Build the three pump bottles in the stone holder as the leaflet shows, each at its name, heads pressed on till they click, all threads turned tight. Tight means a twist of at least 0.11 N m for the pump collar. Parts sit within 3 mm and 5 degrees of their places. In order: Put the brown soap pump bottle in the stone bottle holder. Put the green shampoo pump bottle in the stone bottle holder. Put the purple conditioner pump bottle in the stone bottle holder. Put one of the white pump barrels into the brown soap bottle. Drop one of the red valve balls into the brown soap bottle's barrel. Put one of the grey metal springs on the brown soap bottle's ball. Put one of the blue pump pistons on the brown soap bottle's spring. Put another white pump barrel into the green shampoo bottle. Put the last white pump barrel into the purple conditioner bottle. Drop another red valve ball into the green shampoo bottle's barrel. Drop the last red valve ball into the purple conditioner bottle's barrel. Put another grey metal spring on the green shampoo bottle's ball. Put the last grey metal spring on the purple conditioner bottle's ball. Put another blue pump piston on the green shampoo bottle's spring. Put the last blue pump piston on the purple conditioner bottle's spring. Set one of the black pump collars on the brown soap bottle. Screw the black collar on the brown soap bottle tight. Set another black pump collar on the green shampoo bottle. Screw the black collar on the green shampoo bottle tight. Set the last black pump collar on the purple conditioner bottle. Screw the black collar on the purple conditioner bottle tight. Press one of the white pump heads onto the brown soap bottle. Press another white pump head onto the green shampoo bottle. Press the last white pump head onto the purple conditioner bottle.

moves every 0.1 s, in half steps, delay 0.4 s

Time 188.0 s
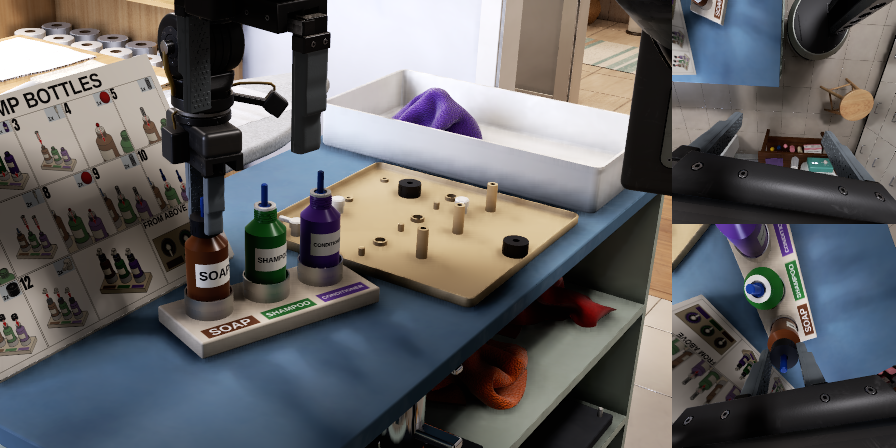C524 R464631536500600500550500414035e518543560 L485566436500600500571500429110e507489379

R500496500
R500478500e498476504
R500458500e498456508
R502440501e500442513
R509430505500496500500
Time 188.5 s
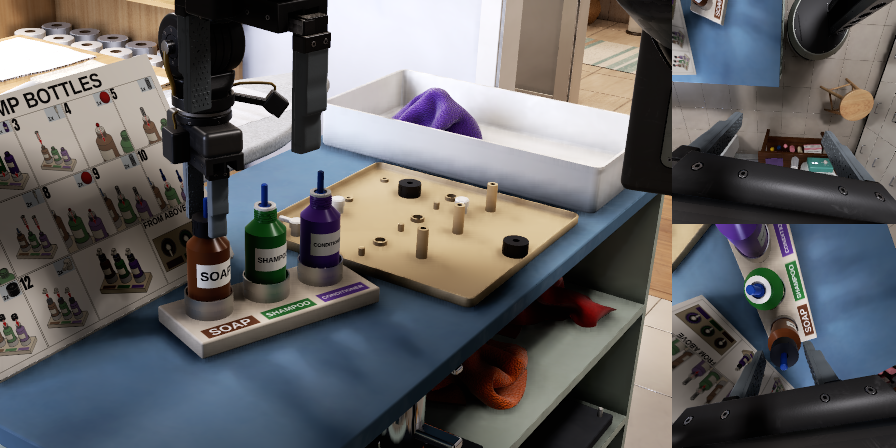C524 R465631537500600500550500414053e518543560 L485566436500600500571500429110e507489379

R529430517500490500500e511430553
R556440531500480500500e520428584
R585462548500464500500
R607482559498448499500
R616502567498436499500
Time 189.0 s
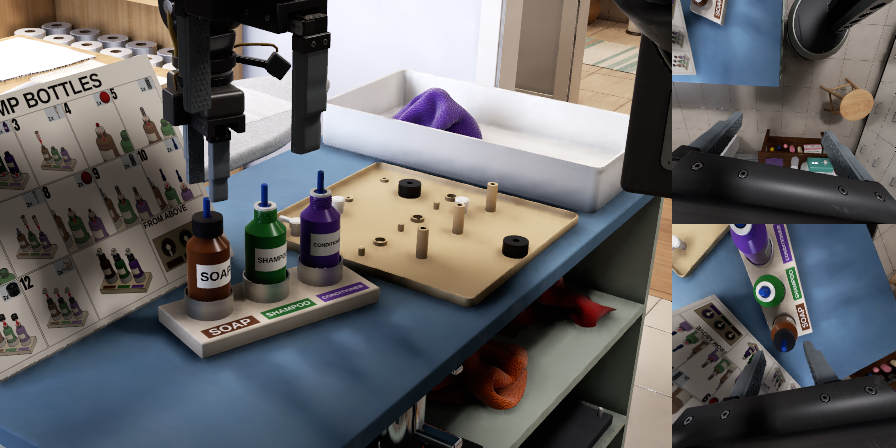C524 R466618537500600500552500415053e518533562 L485566436500600500571500429110e508489379

R615514564499434497500
R616524562501432498500
R615530561501432498500e548500586
R615536561501434498500e551510585
R612540562499434497500e553524581
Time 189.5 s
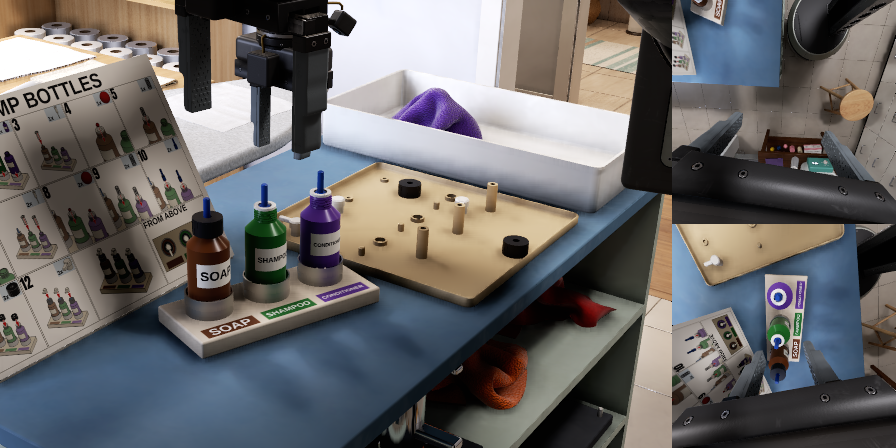C524 R492612552499600500584501446053e529519595 L485566437500600500571500429110e507489379

R612544562499434497500
R610546561500434500500
R611548560500434500500
R608550558501434498500
R606554557501434498500
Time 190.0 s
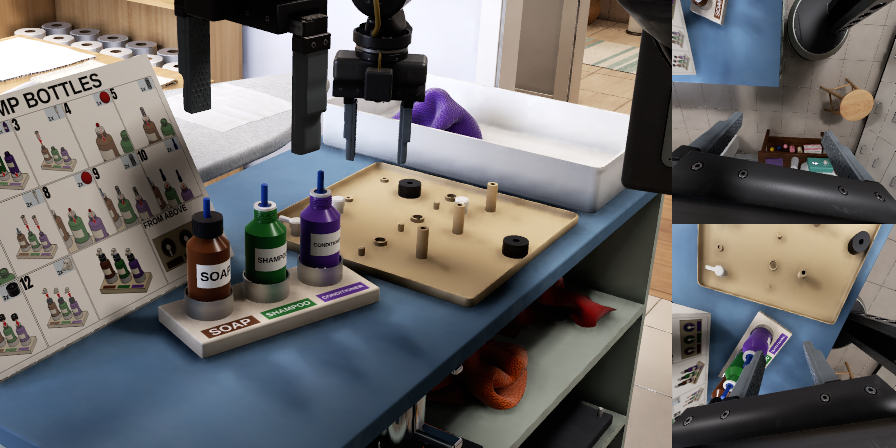C524 R518620565500600500600500496053e540521612 L485566436500600500571500429110e507488379

R605560559500434500500
R599562556500438500500
R595566551500444500500e600574554
R579564543500458500500e595568542
R563558535500474500500e582554529
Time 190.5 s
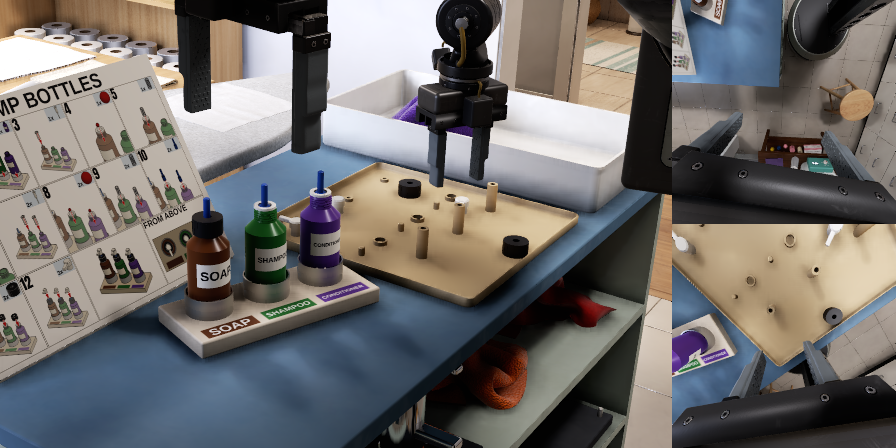C524 R545633580500600499585500552053e556532630 L485566436500600500571500429110e507488379

R540550523e555540515
R520540510502496501500
R505528503
R502516501
hold
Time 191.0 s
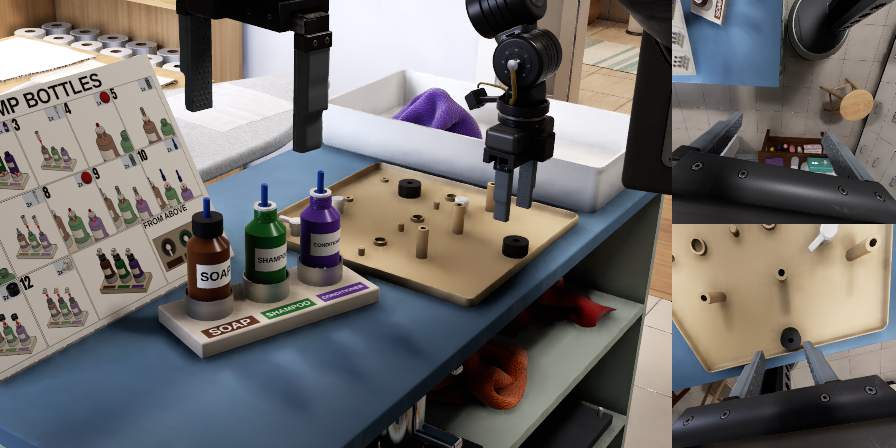C524 R566649591500600499560501580053e580548643 L485566437500600500571500429110e507489379

hold
hold
R500514500
R499528502
R499536502
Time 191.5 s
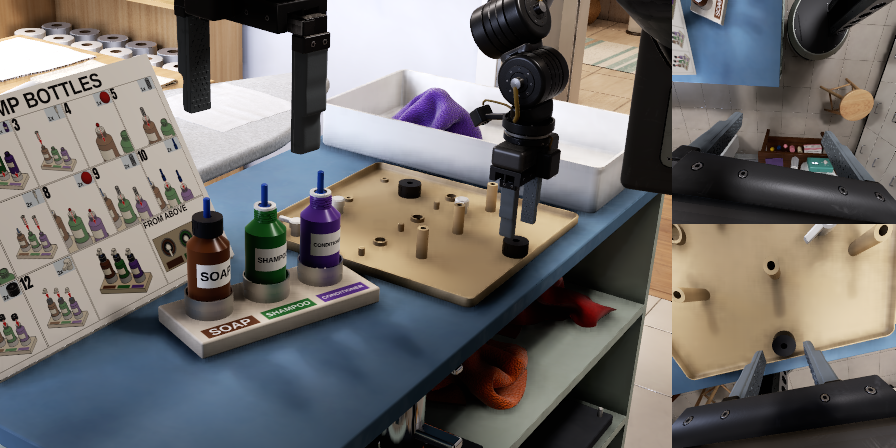C524 R567654592500600500560500580053e583553643 L485566436500600500571500429110e507488379

R500532500
R500524500
R500514500
hold
hold
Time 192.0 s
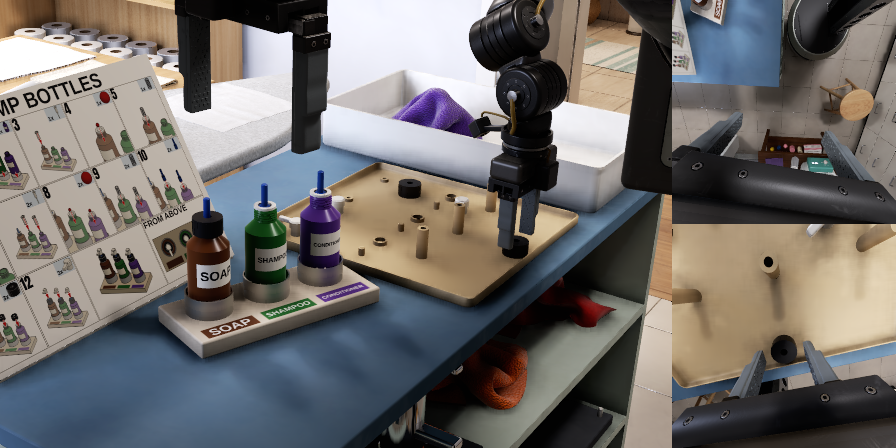C524 R567659592500600500560500580053e584556643 L485566436500600500571500429110e507488379

hold
R500500500500500500460
R500500500500500500460
R500500500500500500460
R501500498500500500464
hold
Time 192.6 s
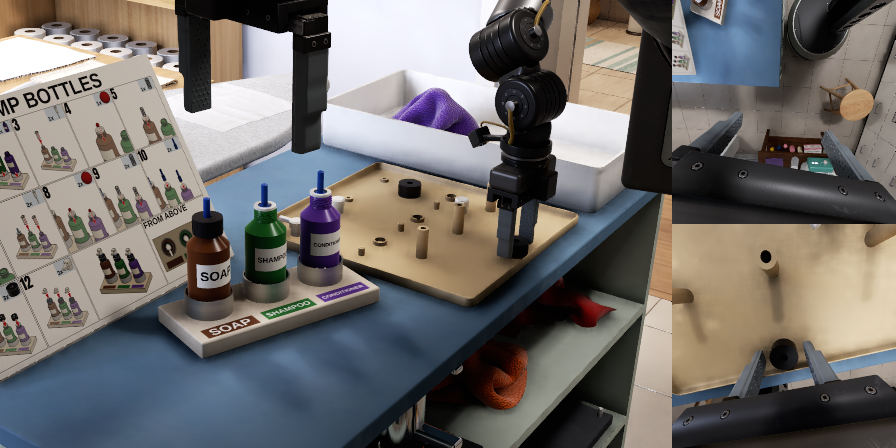C524 R567662592500600500560500580053e584559643 L485566436500600500571500429110e507488379

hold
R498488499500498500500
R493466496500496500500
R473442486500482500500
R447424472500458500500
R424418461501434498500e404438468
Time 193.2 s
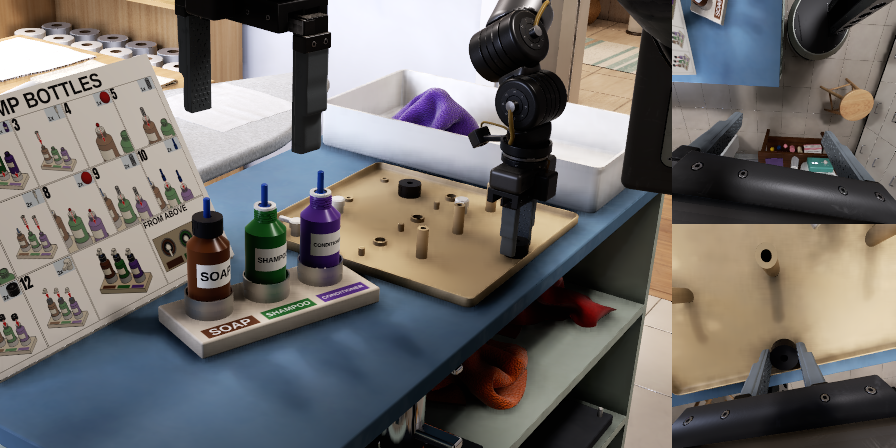C524 R567662592500600500560500580035e584559642 L485566436500600500571500429110e507488379

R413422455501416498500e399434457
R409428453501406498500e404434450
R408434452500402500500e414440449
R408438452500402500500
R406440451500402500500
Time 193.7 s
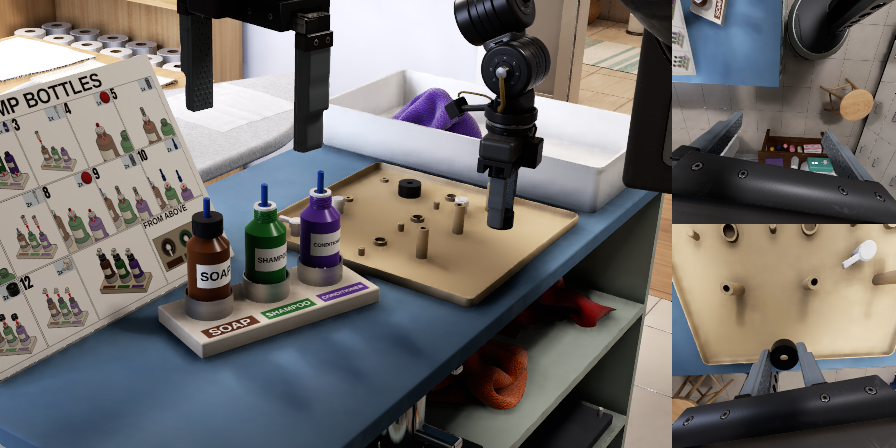C524 R558647587499600499537501593035e573549640 L485566437500600500571500429110e507488379

R402442450500402500500
R403446448500404500500
R400448449500404500500e445450436
R402452450500404500500e448452430
R397454447499402502500e449458424
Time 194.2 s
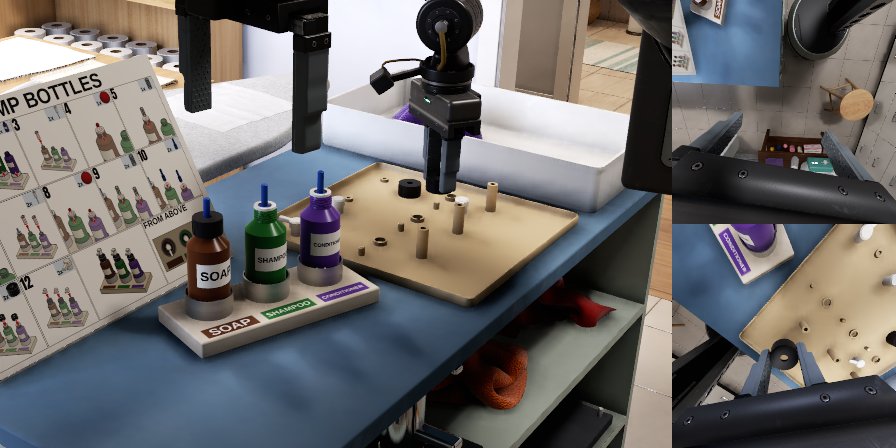C524 R534630576500600500454500589035e551534627 L485566436500600500571500429110e507488379

R400460446499404502500e452464419
R395468446499404502500
R393478445500408500500
R404494450500428500500
R420518459499452502500
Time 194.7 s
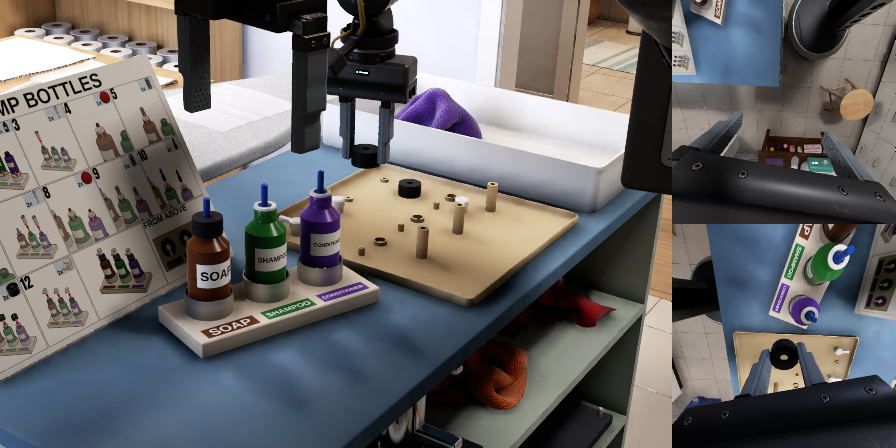C524 R509618563501600500403501525035e537523610 L485566436500600500571500429110e507488379

R450540474501476503500
R476548490
R496542500
R501526503
R502512501
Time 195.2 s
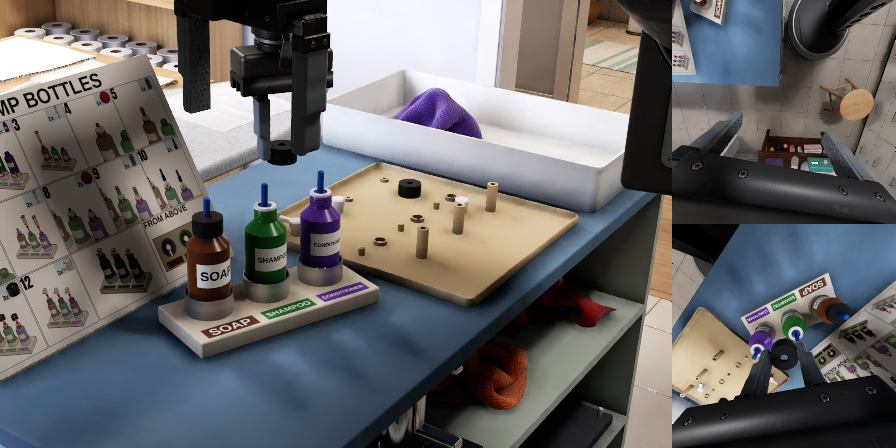C524 R484614550501600500409501459035e526519587 L484566436500600500571500429110e507488379

hold
hold
R502500501
hold
hold
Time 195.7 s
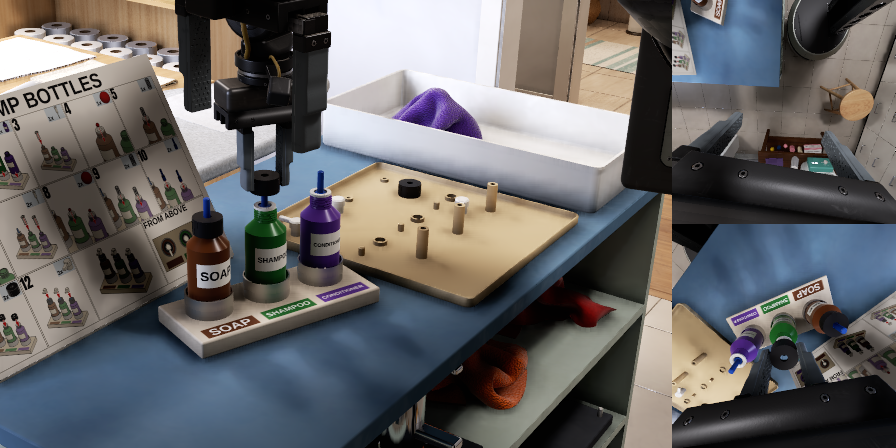C524 R481623549500600501411500455035e523525584 L485566437500600500571500429110e507488379

R500502500
R500506500
R500510500
R500510500
R500510500
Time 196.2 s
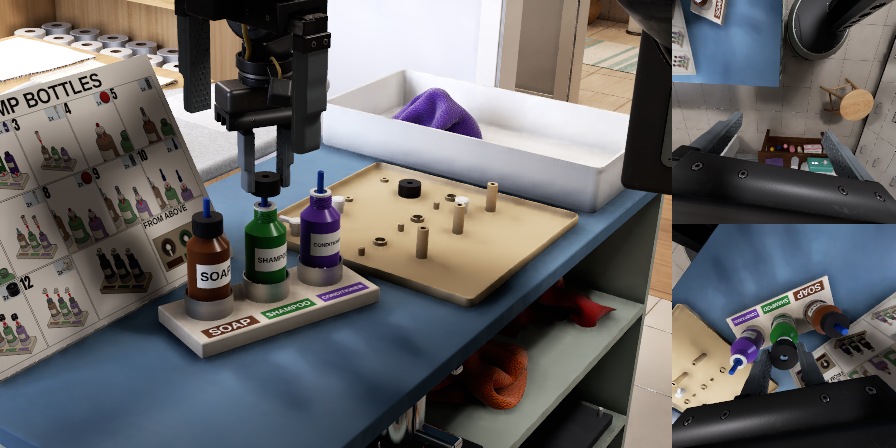C524 R481623548500600501411500455035e523525584 L485566436500600500571500429110e507488379

R500512500
R502512501498498499500
R502512501
R500510500500500500500
R500512500
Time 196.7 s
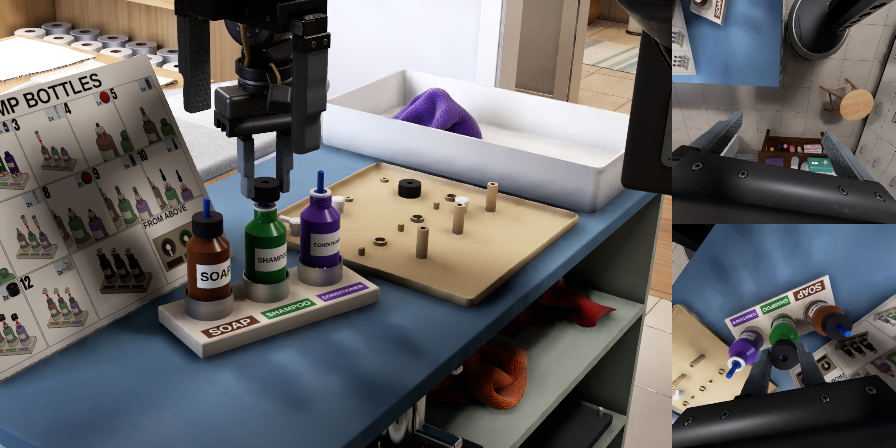C524 R481625548500600501411500455035e523527583 L485566436500600500571500429110e507488379

R500510500
R500510500
R500510500
R500512500
hold
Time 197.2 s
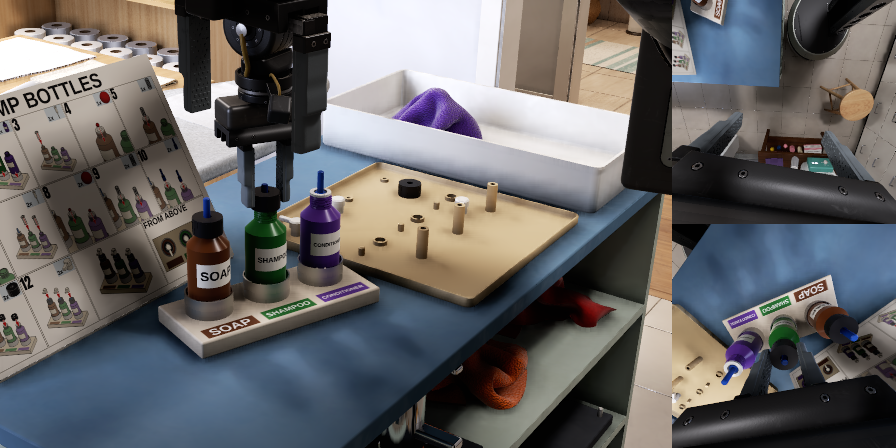C524 R481628548500600500411500455035e523529583 L485566436500600500571500429110e507488379

R500500500
hold
hold
hold
hold
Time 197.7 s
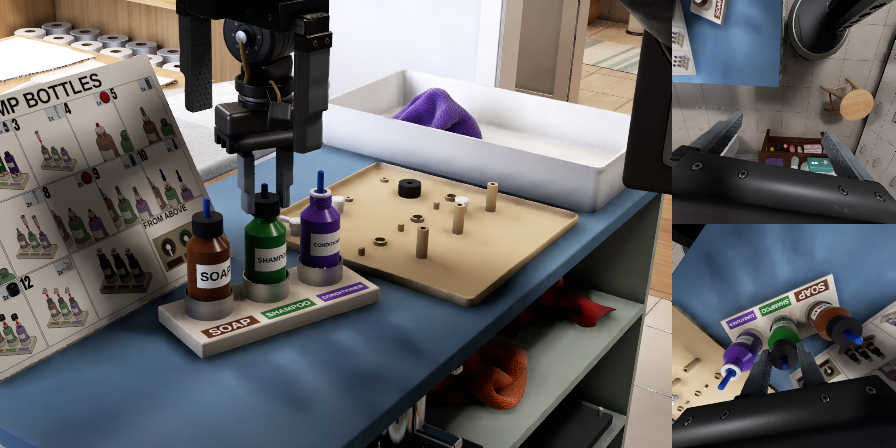C524 R481630548500600501411500455035e523530583 L485566436500600500571500429110e507488379

hold
R500502500500522500500
R500504500500560500500
R500504500500592500500
R502506501500604500500
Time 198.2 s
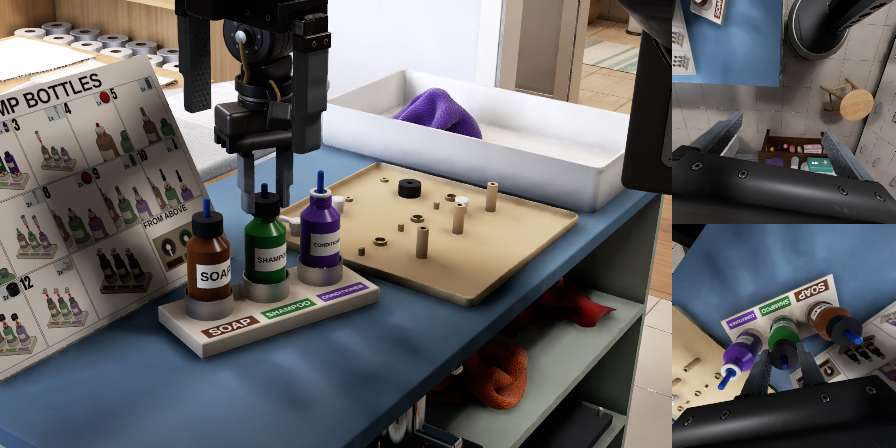C524 R481630548500600500411500455035e523530583 L485566436500600500571500429110e507488379

R502506501500608500500
R502504501500608500500
R500504500500608500500
R500506500500606500500
R500506500500606500500
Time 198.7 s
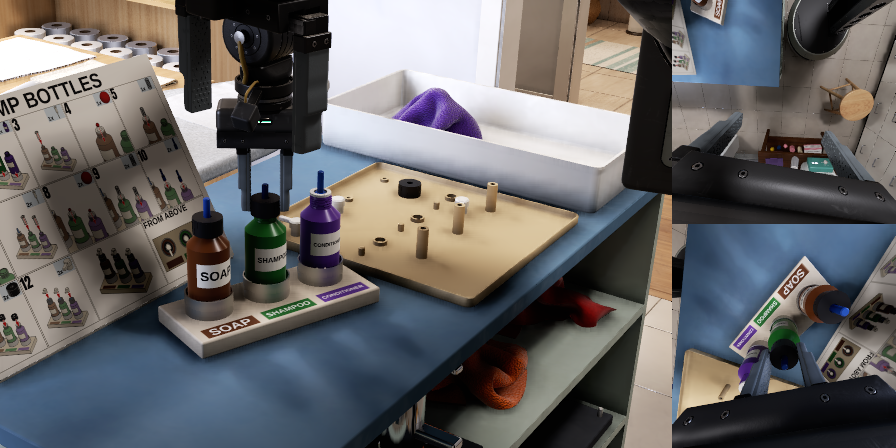C524 R481630548500600501400500506035e523534584 L485566436500600500571500429110e507488379

R502504501499608502500
R500504500499604502500
R500504500500606500500
R500506500498606499500
R500504500500606500500
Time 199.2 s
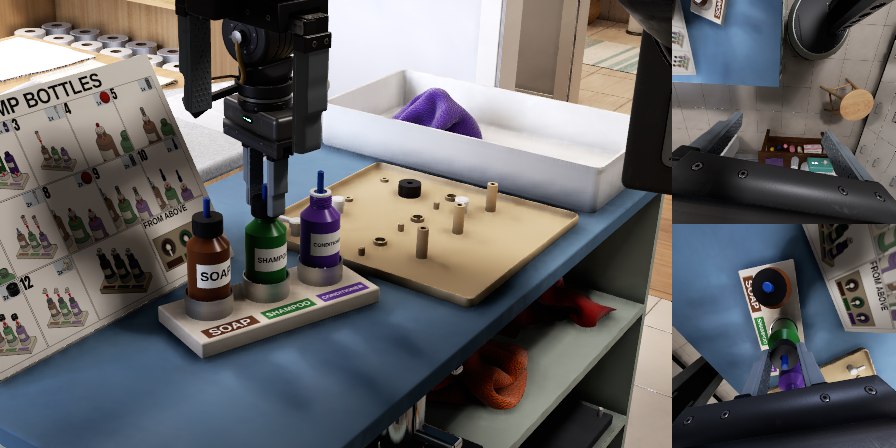C524 R481630548500600500446500584035e523541586 L485566436500600500571500429110e507488379

R500504500500606500500
R500504500500606500500
R500506500500606500500
R500506500500608500500
R500506500500606500500
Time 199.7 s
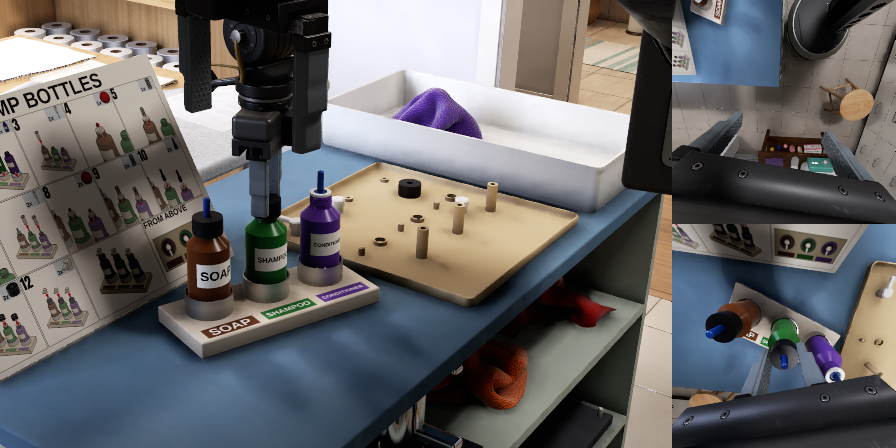C524 R481630549500600500534500594035e524547588 L485566436500600500571500429110e507488379

R500504500500608500500
R500504500500606500500
R498506499500604500500
R498506499499606502500
R500504500499606502500
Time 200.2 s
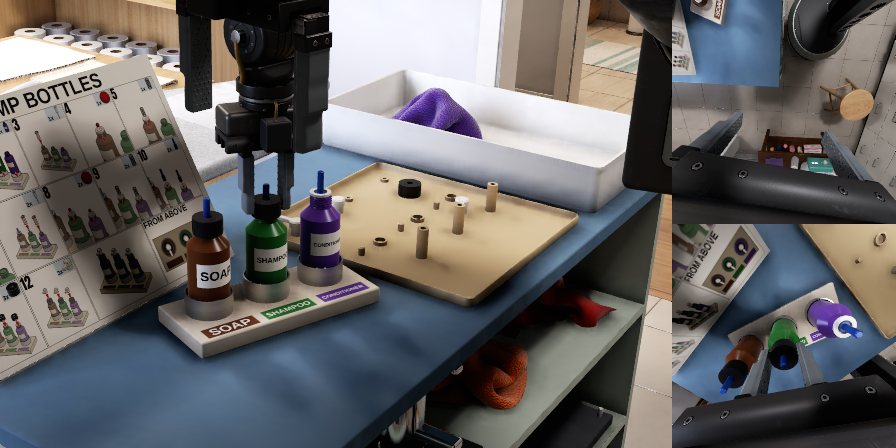C524 R481630548500600500595500530035e524550587 L485566436500600500571500429110e507488379

R500504500499606502500
R497506501500606500500
R497506501500608500500
R498506499500608500500
R500506500499606502500
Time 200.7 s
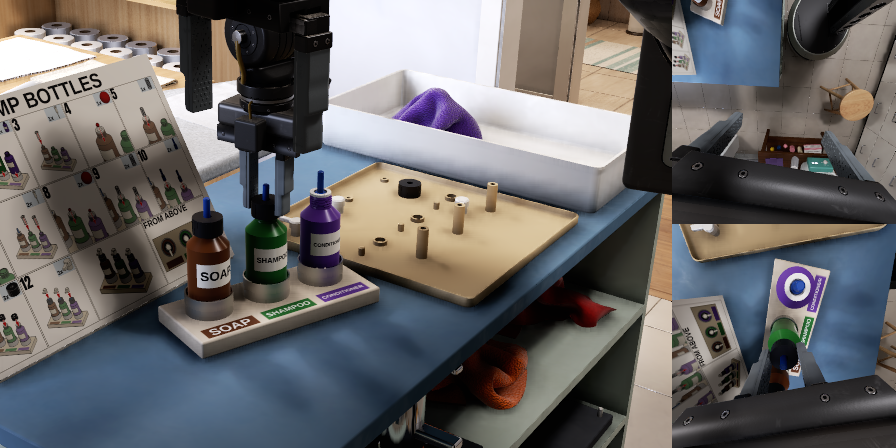C524 R482630548499600500581501442035e525550588 L485566436500600500571500429110e507488379

R499506502499596502500
R499506502500562500500
R497504501500526500500
hold
hold
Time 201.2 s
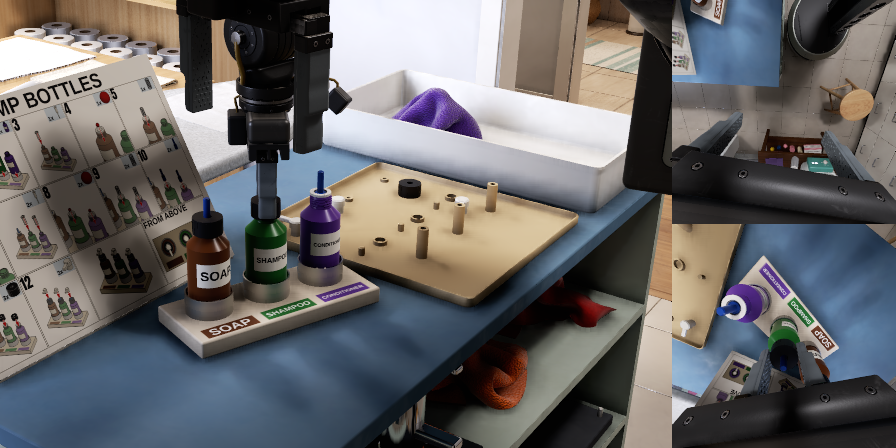C524 R482630548500600501502501400035e524550587 L485566436500600500571500429110e507488379

R499500502
hold
hold
hold
hold
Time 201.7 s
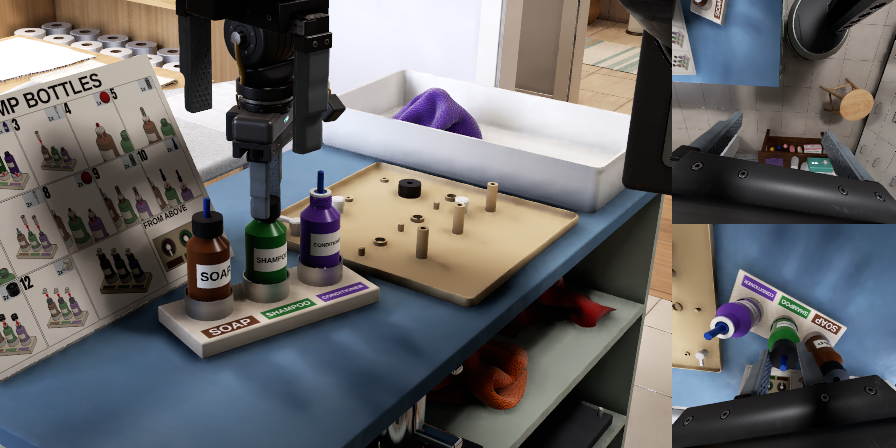C524 R481630548500600501476500403035e524550587 L485566436500600500571500429110e507488379

R500500500500500500511
hold
hold
hold
hold
hold
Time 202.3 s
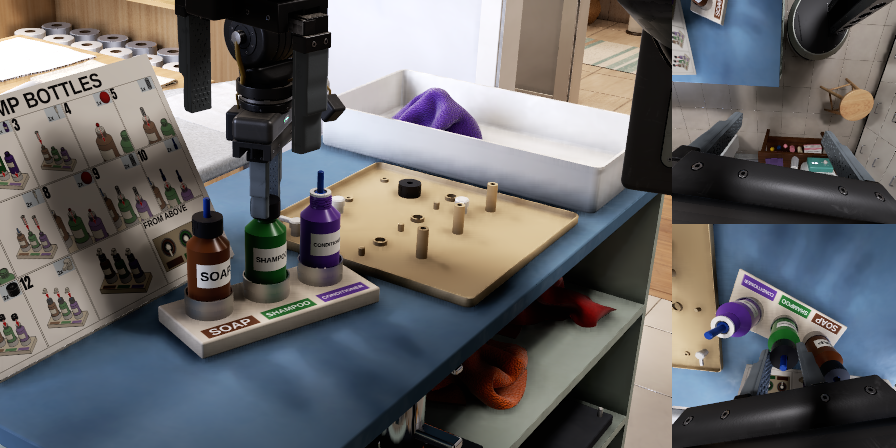C524 R481630549500600500476500403035e524550588 L485566436500600500571500429110e507488379

R501500498500478500500e496480498
R499502497500432500500e492444494
R500502500500394500500e490414488
R501500503500378500500e495424484
R501496503500376500500
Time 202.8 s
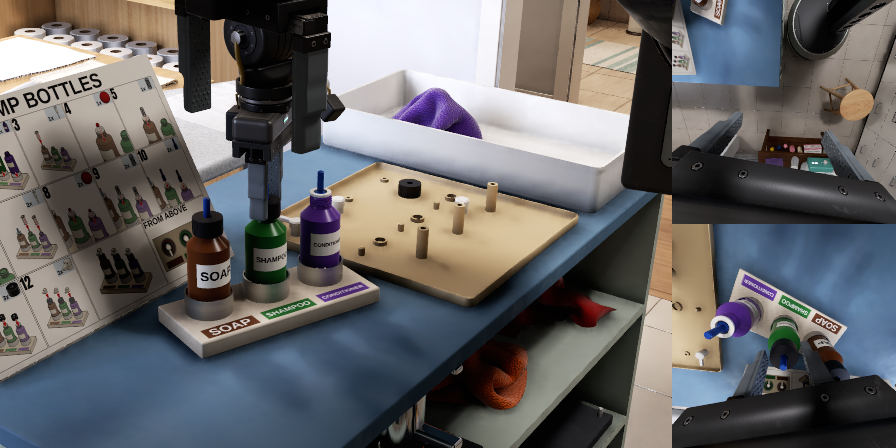C524 R481630549500600500476500403046e524550587 L485566436500600500571500429110e507488379

R502498501500374500500
R499496502500376500500
R499498502500376500500
R500500500500376500500
R500500500500376500500
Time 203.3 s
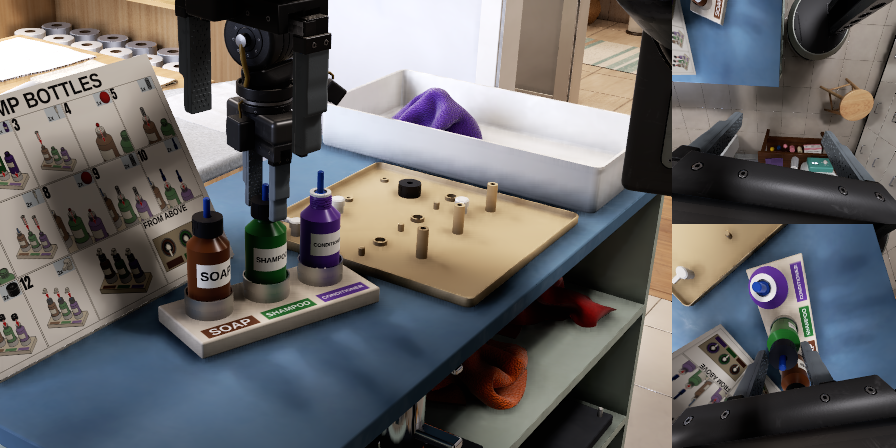C524 R481630548499600500573501432046e523533584 L485566436500600500571500429110e508489379

R500500500500374500500
R502498501500374500500e500480491
R502500501500374500500e499496497
R502500501500374500500e500500500
R500500500500376500500e499500497
